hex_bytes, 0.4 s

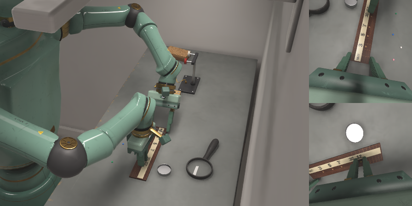R -36 863 840, 1 100 0, -37 0 -93, 14. L 19 868 1007, -15 85 -51, -96 0 29, 55. Camera 883, 0 60 80, 100 0 0

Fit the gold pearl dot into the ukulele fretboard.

7D47FD7DE7FA7FA7FFF678018008008008008008F0
